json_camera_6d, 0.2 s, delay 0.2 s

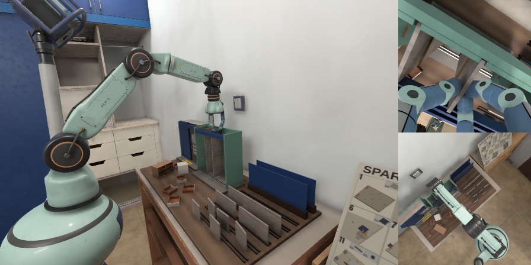R 86 -14 930, 9 96 27, 52 19 -83, 0, tips 0 -11 147, 5 4 145, -5 4 146. Base. Camera 476, -8 -97 -21
{"arm": {"position": [0.086, -0.014, 0.930], "rotation": [0.851, -0.215, 0.479, 0.517, 0.190, -0.834], "gripper": 0.000, "thumb": [0.000, -0.011, 0.147], "index": [0.005, 0.004, 0.145], "middle": [-0.005, 0.004, 0.146]}, "base": [0.000, 0.000, 0.000]}

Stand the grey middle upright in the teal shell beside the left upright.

{"arm": {"position": [0.086, -0.011, 0.931], "rotation": [0.851, -0.216, 0.479, 0.518, 0.190, -0.834], "gripper": 0.000, "thumb": [0.000, -0.009, 0.146], "index": [0.003, 0.003, 0.144], "middle": [-0.003, 0.003, 0.144]}, "base": [0.000, 0.000, 0.000]}
